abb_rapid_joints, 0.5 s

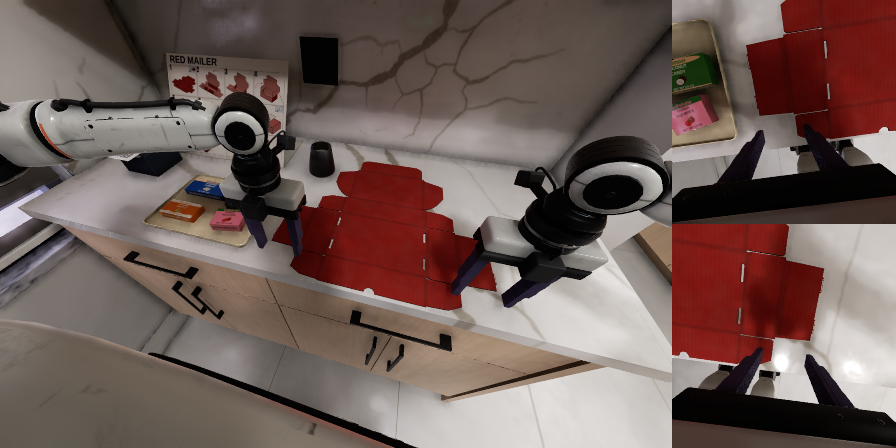R joints 96 48 -94 117 94 -88 68, 397 -187 957, 0 0 -100, 2 -100 0, 78. L joints 97 54 -95 119 94 -89 66, 391 218 961, 0 1 -100, 2 -100 -1, 72. Torso joints 380. Base. Head 16 48. Camera 146 22 1347, 65 19 -74, 28 -96 0
T_ROB_R: MoveAbsJ [95.5,48.4,-94.3,117.1,93.5,-88.1,67.6], vmax, fine, tool0;
T_ROB_R: g_MoveTo 77.6;
T_ROB_L: MoveAbsJ [97.1,54.0,-95.2,119.5,93.8,-88.7,66.1], vmax, fine, tool0;
T_ROB_L: g_MoveTo 71.8;
Set_torso [379.6];
Set_base [0.0,0.0,0.0];
Set_head [16.0,47.8];

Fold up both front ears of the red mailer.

T_ROB_R: MoveAbsJ [92.7,48.1,-96.8,117.1,89.5,-84.4,67.9], vmax, fine, tool0;
T_ROB_R: g_MoveTo 0.4;
T_ROB_L: MoveAbsJ [93.2,53.5,-97.4,119.0,89.5,-85.0,66.3], vmax, fine, tool0;
T_ROB_L: g_MoveTo 0.5;
Set_torso [378.2];
Set_base [-0.1,0.0,0.0];
